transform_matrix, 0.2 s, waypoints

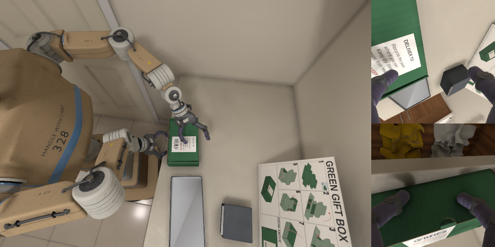R 425 -14 880, 56 23 -80, 6 95 31, 63, tips 0 -40 146, 0 40 146. L 569 -31 968, 37 -53 -77, 88 -6 46, 94, tips 0 55 146, 0 -55 147. Base. Camera 538 -268 1670, -1 41 -91, 100 -6 -4
right matrix: -0.829 0.055 0.557 0.425 0.217 0.949 0.229 -0.014 -0.516 0.311 -0.798 0.880; gripper: 0.063; thumb: 0.000 -0.040 0.146; index: 0.000 0.040 0.146
left matrix: 0.288 0.884 0.367 0.569 0.848 -0.057 -0.527 -0.031 -0.445 0.463 -0.766 0.968; gripper: 0.094; thumb: 0.000 0.055 0.146; index: 0.000 -0.055 0.147
base: 0.000 0.000 0.000

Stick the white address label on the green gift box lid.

right matrix: -0.828 0.055 0.558 0.424 0.218 0.948 0.230 -0.015 -0.517 0.312 -0.797 0.881
left matrix: 0.289 0.881 0.374 0.595 0.849 -0.055 -0.525 -0.048 -0.442 0.470 -0.764 0.956; gripper: 0.093; thumb: 0.000 0.055 0.147
